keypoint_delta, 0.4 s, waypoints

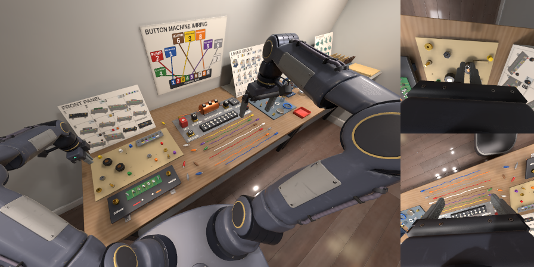R 222 349 423, 0 100 0, -95 0 -31, 110. L -555 595 338, -1 100 0, -53 0 85, 11. Base. Camera 705, 0 75 66, 100 0 0

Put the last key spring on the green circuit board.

R500500500500500500500500500 L627499430506499491495499509 B500500500
